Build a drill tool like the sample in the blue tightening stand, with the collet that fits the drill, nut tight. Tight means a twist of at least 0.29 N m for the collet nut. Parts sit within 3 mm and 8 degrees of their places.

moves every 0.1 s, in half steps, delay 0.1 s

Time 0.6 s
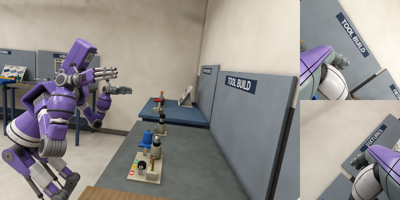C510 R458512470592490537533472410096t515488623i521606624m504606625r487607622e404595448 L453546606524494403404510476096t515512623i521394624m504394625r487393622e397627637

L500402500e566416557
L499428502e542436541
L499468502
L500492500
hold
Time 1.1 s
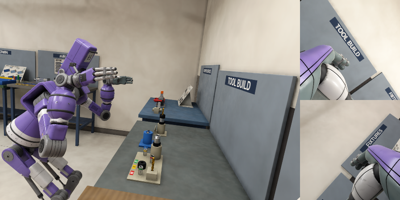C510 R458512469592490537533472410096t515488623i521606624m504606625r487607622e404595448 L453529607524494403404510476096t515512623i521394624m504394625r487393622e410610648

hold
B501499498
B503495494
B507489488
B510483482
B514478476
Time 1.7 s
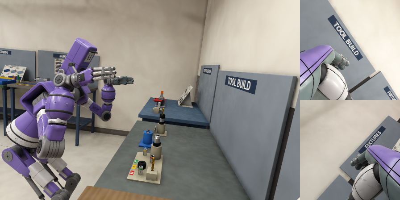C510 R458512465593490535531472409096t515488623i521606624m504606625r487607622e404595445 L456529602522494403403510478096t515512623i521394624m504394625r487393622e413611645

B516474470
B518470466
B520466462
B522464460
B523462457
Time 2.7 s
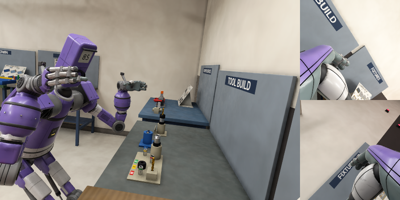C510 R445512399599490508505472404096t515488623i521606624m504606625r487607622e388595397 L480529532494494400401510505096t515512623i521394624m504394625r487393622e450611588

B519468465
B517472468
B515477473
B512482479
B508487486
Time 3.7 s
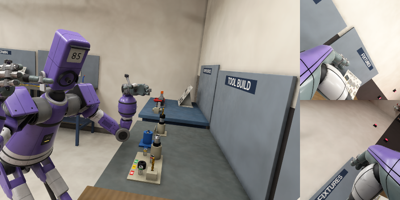C510 R432512369599490494492472404096t515488623i521606624m504606625r487607622e374595372 L485529496481494402402510519096t515512623i521394624m504394625r487393622e464611551

hold
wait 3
Li501500500r500505501
Lm501500500r500528499
Li502500500m502500500r501560478
Lr502560452
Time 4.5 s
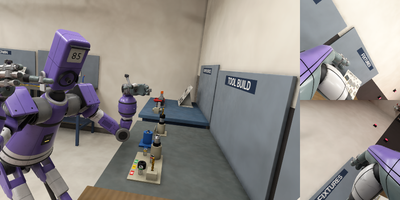C510 R432512369599490494492472404096t515488623i521606624m504606625r487607622e374595372 L485529495481494402402510519096t515512623i522395624m504394625r487401623e464611551

Lr504536447
Lr502508469
Lr500501490
Lr500500496
hold
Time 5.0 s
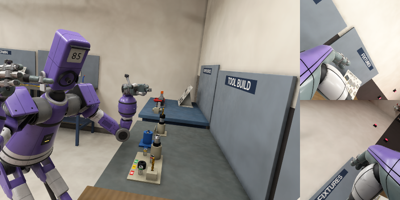C510 R432512369599490494492472404096t515488623i521606624m504606625r487607622e374595372 L485529495481494402402510519096t515512623i523394624m506394625r490460570e464611551

L504498501501498498500
L510496502502492494500
L519494506503486488500e498494516
L527492509506480481500e497494525
L534490512508474475500e496490531
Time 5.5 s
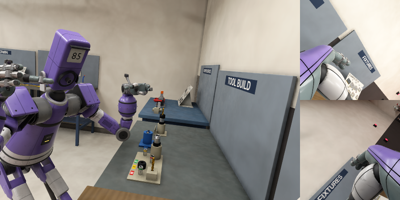C510 R432512369599490494492472404096t515488623i521606624m504606625r487607622e374595372 L487529496485496401402514514096t515512623i523394624m506394625r490460566e464610552

L540486514513468468500e495486535
L545482518516462461500e493482540
L549478524520456454500e492478546
L548476526527452448500e493474551
L546470529535448441500e490468552
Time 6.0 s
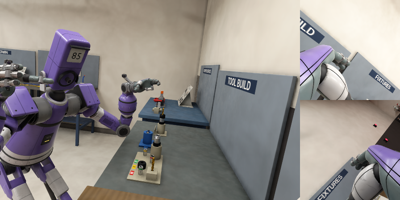C510 R432512369599490494492472404096t515488623i521606624m504606625r487607622e374595373 L499525500516509402411544489096t515512623i523394624m506394625r490460566e463606562

L541464532542444433500e488462558
L533458530549442425500e485458559
L524456525557442422500e483454558
L515452517567442415500e481446557
L500454504574442411500e478442556
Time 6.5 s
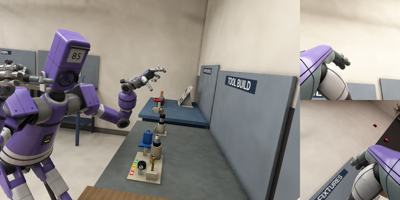C510 R432512369599490494492472404096t515488623i521606624m504606625r487607622e374595372 L511516509570517430463592486096t515512623i523394624m506394625r490460566e459595577

L489458489584442404500e477434553
L478466474590444400500e474428550
L472480457597448399500e477428542
L466498441602450397500e474418539
L464520429607456394500
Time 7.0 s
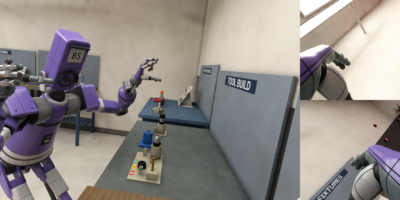C510 R432512369599490494492472404096t515488623i521606624m504606625r487607622e374595373 L509505506594478475533575558096t515512623i523394624m506394625r490460566e453577590

L464548423612462392500
L470576425613470397500
L477600433616478400500
L485624446622486400500
L497634471619494408500e472412500
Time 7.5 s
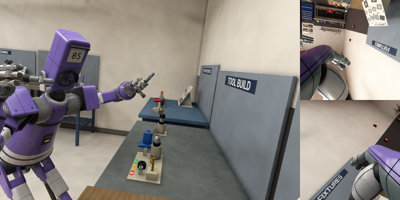C510 R432512369599490494492472404096t515488623i521606624m504606625r487607622e374595373 L499518486557434451522454586096t515512623i523394624m506394625r490460566e446555597

L509646495619500412500
L519646523616506420500
L524638546617510428500
L529624568613512438500e477420476
L531608584609514444500e481428473
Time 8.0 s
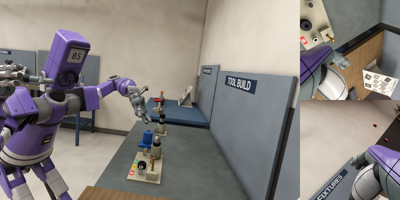C510 R432512369599490494492472404096t515488623i521606624m504606625r487607622e374595372 L500557486520489403462408503096t515512623i523394624m506394625r490460566e440534594

L534586593601516452500e483438472
L534566598596516461500e484440470
L531544594586514468500e486450471
L528528591578512473500e488456471
L526516581567510477500e491462475
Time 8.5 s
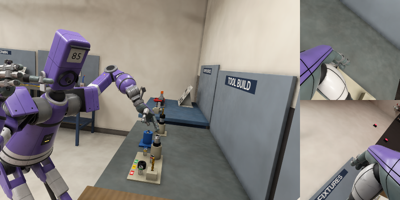C510 R432512369599490494492472404096t515488623i521606624m504606625r487607622e374595372 L508581510518564426427458446096t515512623i523394624m506394625r490460566e435518588

L521506567554508483500e494470478
L514500555546506488500e495476481
L510498540533504492500
L507498525521502496500
L504498510510500497500
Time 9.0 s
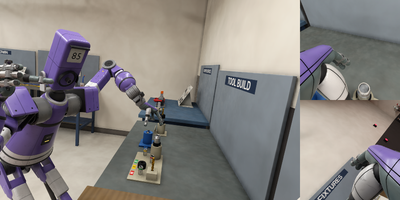C510 R432512369599490494492472404096t515488623i521606624m504606625r487607622e374595372 L513584529524589462420496441096t515512623i523394624m506394625r490460566e433511582

hold
L500500500
hold
hold
L501510496t500495501i501509501m500506500
L505518493t500489501i501514501m500511500
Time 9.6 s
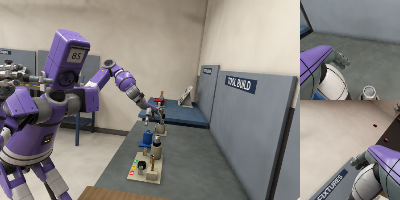C510 R432512369599490494492472404096t515488623i521606624m504606625r487607622e374595372 L514583531525590466420500441096t515512623i523394624m506394625r490460566e433510582

L506524491t500489501i500514501m500512500
L506522491t500487500i500512500m500512500
L506524491t500488500i500510500m500512500
L506522490t500488500i500504500m500512500
L506522490500502500500t500494500i500504500m500505500
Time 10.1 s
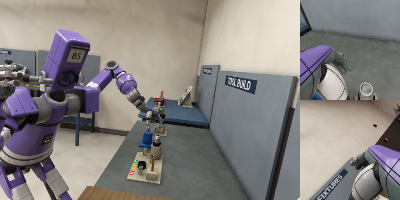C510 R432512369599490494492472404096t515488623i521606624m504606625r487607622e374595372 L515589529525590466420500440068t515496624i524414626m506411625r490460566e438513581

L506524491t500495500i500505500m500505500
L507524492t500496500i500504500m500504500
L507522492i500501500m500503500
L506522491t501481498i499508499m500509498r500500498
L506522491t500497500i500505500m501504500r500500499
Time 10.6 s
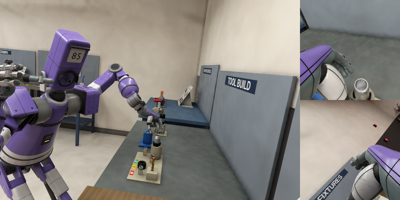C510 R432512369599490494492472404096t515488623i521606624m504606625r487607622e374595372 L517595526525591466419500441052t515487624i524420626m506420625r490460566e444516581

L506522491i500502500m500501500
L506524491t500496500i500504500m500504500r500500499
L507522492t500501500i500501500m500502500r500500501
L507522492t500494499i500504499m500503499r500500501
L506522491t499503500i500499500m500499500
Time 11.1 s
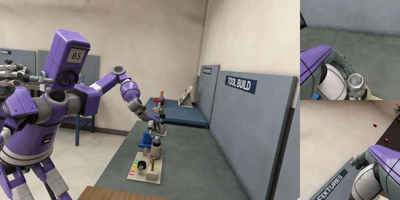C510 R432512369599490494492472404096t515488623i521606624m504606625r487607622e374595372 L519601524525591466419500441036t516478624i523426625m506427625r490460565e450520580

L504522491
L502514494t500503501m500499501
hold
hold
Lt500497500i500502500m500502500
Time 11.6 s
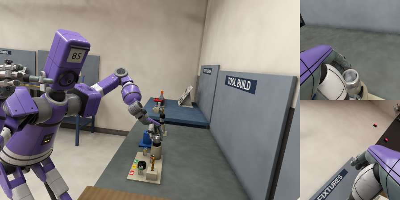C510 R432512369599490494492472404096t515488623i521606624m504606625r487607622e374595372 L520605523525590465419500441040t515480625i523426625m506426625r490460566e453523578

Lt500494500i500505500m500505500
hold
Lt500495500i500501500m501500500
Lt500499500m500501500
Lt501483495i499509498m500509497r500500499
Lt503468488i498518496m499517494r500500497
Lt505457479i498524492m499524490
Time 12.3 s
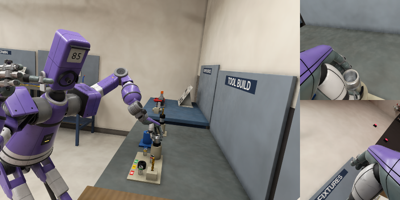C510 R432512369599490494492472404096t515488623i521606624m504606625r487607622e374595372 L520605523525590465419500441031t515474624i523429625m506428626r490460566e453522579

Lr500500497
Li497523492m499525490r500500497
Lt505459480i496524492m499522491
Lr500500497
hold
L502496501r500499497
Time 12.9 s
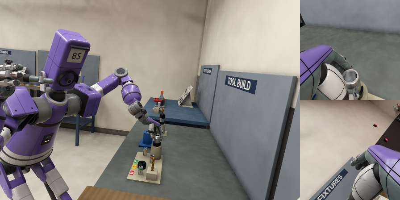C510 R432512369599490494492472404096t515488623i521606624m504606625r487607622e374595372 L520605523525591465419500441027t515472624i524430625m506430625r490460561e453522578

L502478501
L501454498
L501424498t506458479r500499498
L500402500e450446491
L499396502e446446489
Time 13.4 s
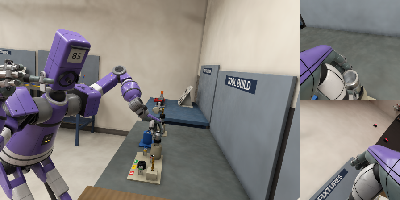C510 R432512369599490494492472404096t515488623i521606624m504606625r487607622e374595372 L520597523525591465419499441027t514472624i524431625m506430625r490459557e449518578

L497408503500496500500t507458479r500499499e455460493
L495422513500478500500e473480498
L491440529500456500500e491496501
L484456552500430500500e503496493
L478466571501412498500e515496484
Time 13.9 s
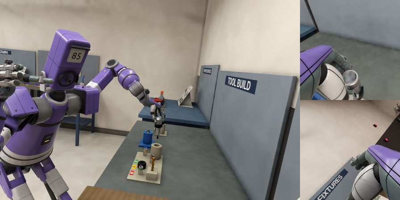C510 R432512369599490494492472404096t515488623i521606624m504606625r487607622e374595373 L519576526530591470430499429027t514472624i524431625m506430625r490457556e440510577

L475476578503400499500e529500477
L476486576502398501500
L478494575502394501500
L481496574503394499500
L482502572502396501500
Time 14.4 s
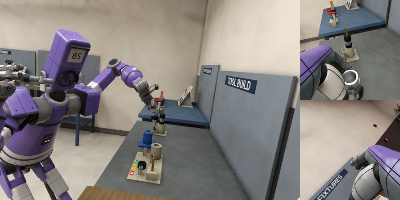C510 R432512369599490494492472404096t515488623i521606624m504606625r487607622e374595373 L513571546542591503508499400027t514472624i524431625m506430625r490457555e445507570

L482510577502396501500
L482520581502396501500t508458479
L485528580503404499500
L488538562503424499500
L491548539502444501500
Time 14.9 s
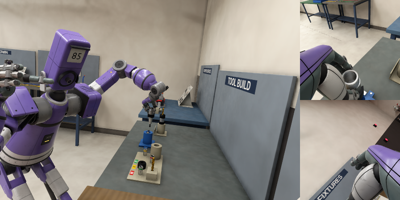C510 R432512369599490494492472404096t515488623i521606624m504606625r487607622e374595372 L508575566524591535583500444027t515472624i524431625m506430625r490457555e455511564

L496562516502472501500
L499572504
L498568499500500500500
L498550499
L498526499
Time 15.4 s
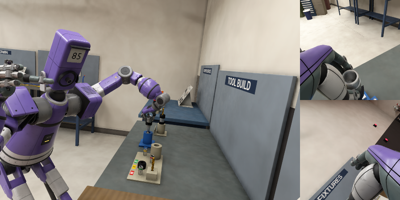C510 R432512369599490494492472404096t515488623i521606624m504606625r487607622e374595372 L507592572513590540595500467027t516473624i524431625m506431625r490457555e462519564

hold
hold
hold
L501496498
hold
L501500498
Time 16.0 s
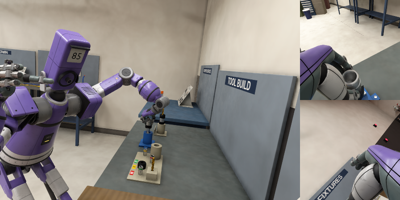C510 R432512369599490494492472404096t515488623i521606624m504606625r487607622e374595373 L507595572514591540594500467027t516473624i524431625m506431625r490457555e463521564

L501504498
L501508496500502500500
L501508496
L501508498
L500508500
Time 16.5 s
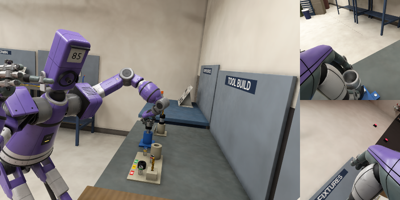C510 R432512369599490494492472404096t515488623i521606624m504606625r487607622e374595373 L507597572514591540594500466027t516473624i524431625m506431625r490457555e464522564

L498508499
L499508497
L499508497
L498506499
L498508499t506458479i496524491m499520492
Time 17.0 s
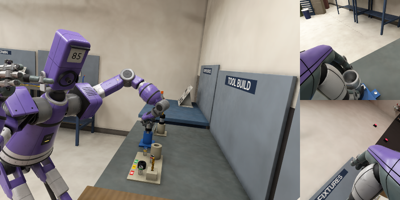C510 R432512369599490494492472404096t515488623i521606624m504606625r487607622e374595373 L507601571514591540594500466027t516473624i524431625m506431625r490457555e465523564

L500508500
L501508498
L501508498
hold
hold
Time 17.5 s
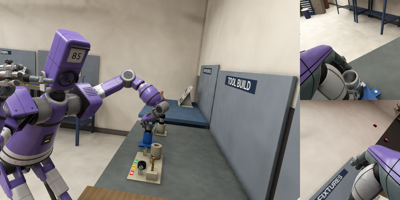C510 R432512369599490494492472404096t515488623i521606624m504606625r487607622e374595373 L507603572514591540594500466027t516472624i522430625m505431625r490457555e466524563

L499500497
hold
L501504498t504462483i499523492m501518493
L501502498500500500500t501481494i500511497m501509497
L501498498t499500500i499500500m499500500
Lt500501500i499499500m499499500
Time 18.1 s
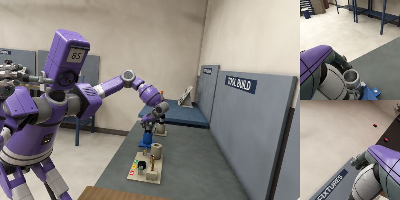C510 R432512369599490494492472404096t515488623i521606624m504606625r487607622e374595373 L507604572514590540594500466028t517473624i524430625m506430625r490457555e466524563

Lt500502500i499499500m499499500
Lt500502500i499499500m500498500
Lt500503500i499497500m500497500
Lt499510500i500491500m501490500r500502505
Li501490499m501492500r500503506
Li501495500m501496500r500503507
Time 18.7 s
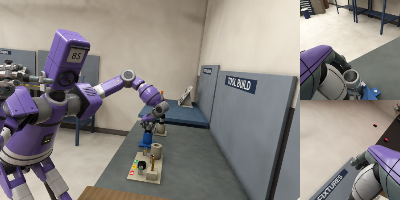C510 R432512369599490494492472404096t515488623i521606624m504606625r487607622e374595373 L508603571514591540594500466039t516478624i522424626m505425625r490458556e466524563

L500498500t500502500i501501500m501502500r500501506
L498480499i500504500
L498458499t500497500i500501500m501501500r500499503
L499448497500504500500t500496500i500505500m500504500
L500450489498510499500i500502500m500502500
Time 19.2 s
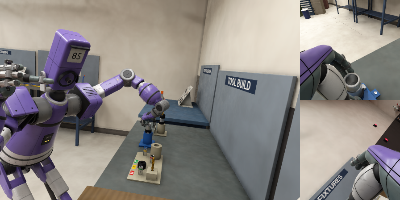C510 R432512369599490494492472404096t515488623i521606624m504606625r487607622e374595373 L507599571514591540594500466048t515484624i523421625m506422625r490460565e465522564

L502460464497522501500t501485497i500508499m500508498r500500499
L503472434496534500500t500499500i500503500m500501500r500500501
L511486409494548500500r500500501
L519498398494558498500r500500501e508496480
L525506396494564498500i500499500e515506480
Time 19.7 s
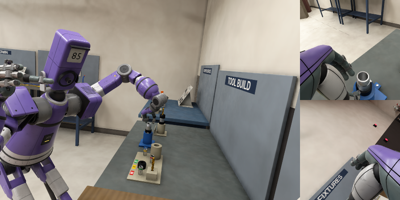C510 R432512369599490494492472404096t515488623i521606624m504606625r487607622e374595373 L509590559524592532583498444036t515477624i523426625m506427625r490460566e462515560

L524510398494566498500e518512481
L520512396496566499500e521516480
L515514394497566501500e523520479
L506516393499568502500e523518475
L498518393501568503500e522516472
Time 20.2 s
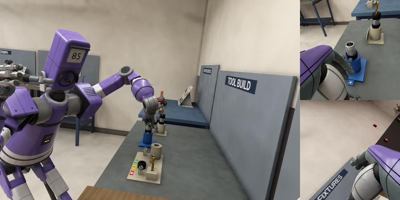C510 R432512369599490494492472404096t515488623i521606624m504606625r487607622e374595372 L515593530537592511538496407040t515480624i523425625m506426625r490460567e467518554

L484520395503568503500e523522475
L475522395505568504500e524524473
L469524399508568507500e525528469
L464526402511566515500e526530461
L462530403516566526500e525528450
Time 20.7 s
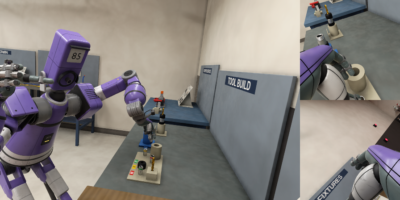C510 R432512369599490494492472404096t515488623i521606624m504606625r487607622e374595372 L511598502534594493477501403040t515480624i523425625m506426625r490460567e473524546

L462534401519564533500e528538442
L472536413518552531500e535568451
L481538430514542525500e539602466
L488538444511534520500e539634479
L493540463508524512500e526628484
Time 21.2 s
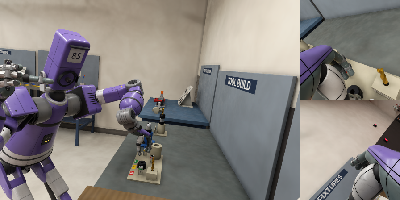C510 R432512369599490494492472404096t515488623i521606624m504606625r487607622e374595373 L502607479507600497432502427040t515480624i523425625m506426625r490460567e481539533

L497542481504514506500e513606494
L499528493e504564500
L501512498500502500500
hold
hold
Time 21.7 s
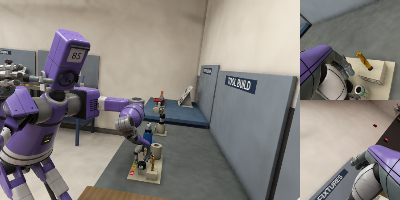C510 R432512369599490494492472404096t515488623i521606624m504606625r487607622e374595373 L501614473500600500423500436040t515480624i523425625m506426625r490460567e485561531

L499520502498500499500t500497500i500502500m500502500
L499540502t500496500i500501500m500501500r500500499
L499546502t500491498i500504499m500504499r500500498
L500536500t500496500i500504500m500504500r500500499e500526500
L500520500i500504500m500504500e499526502
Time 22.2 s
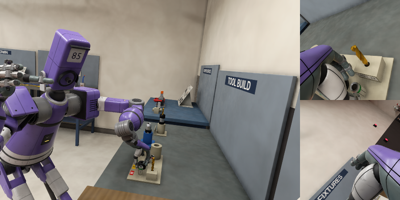C510 R432512369599490494492472404096t515488623i521606624m504606625r487607622e374595373 L501620473500600500423500436034t515476624i523427625m506427625r490460566e485563531

Li500503501m500503501r500500501e499514502
Lt500496500i500502500m500502500
Lt500499500
Lt500496500i500506500m500505500
Lt500496500i500505500
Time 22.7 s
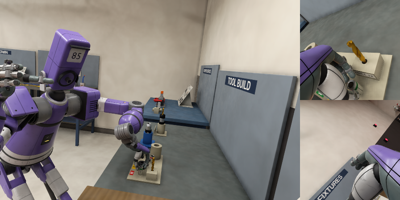C510 R432512369599490494492472404096t515488623i521606624m504606625r487607622e374595373 L501623473500600500423500436025t515472624i523432625m506432625r490460566e485566531

Li500505500m500505500
Lt500496500i500505500m500505500
Lt500501500i500505500m500505500
Li500505500m500500499
Lt500493498i500502499m500502498
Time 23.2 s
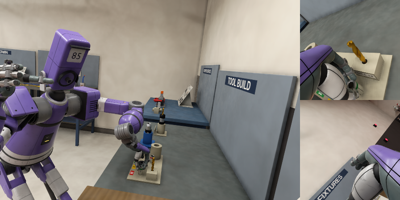C510 R432512369599490494492472404096t515488623i521606624m504606625r487607622e374595373 L501623474500600500423500436017t515471625i524439626m506439626r490460566e485566531

Lt501484496i499503498m500504498r500500497
Lt502482495i499504498m500507498
Lt501488496m500506498r500500497
L500496500i499507498m499507497r500500497
L500478504t501489497e501474503
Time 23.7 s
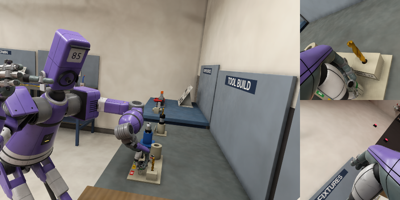C510 R432512369599490494492472404096t515488623i521606624m504606625r487607622e374595373 L501623474500600500423500436014t515468624i524439625m507438625r490460563e485566531

L500454515500496500500t501488497r500500497e500450511
L503434540500488500500t501486496r500499497e497428535
Re500500500 L505428567500484500500t501485495m500507497e489414554
L506432587500480500500t502484495i499508498m500508497r500499497e481414570
L506436597499476502500i498508497e471416579
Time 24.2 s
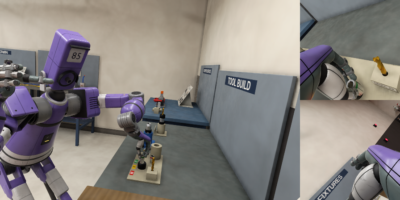C510 R432512369599490494492472404096t515488623i521606624m504606625r487607622e374595373 L501610483501600499429500430014t515468624i524439625m506439625r490459559e484553538

L508444603501474503500r500499498e463426580
L508450603502474501500e458436578
L510452605502474501500e453448578
L509454607502474501500e448452576
L508460609502472501500e446462571
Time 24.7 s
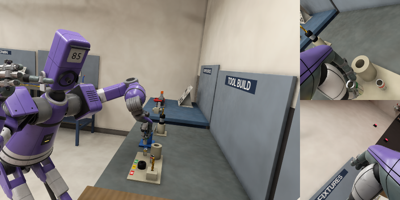C510 R432512369599490494492472404096t515488623i521606624m504606625r487607622e374595372 L503596510500600499446499416014t516468624i523439625m506439625r490458556e474535558

L508462609502472501500e445470568
L510464610502472501500e442474563
L511466612502472501500e442480559
L510468614502472501500e442486554
L508470613502474501500e441486550
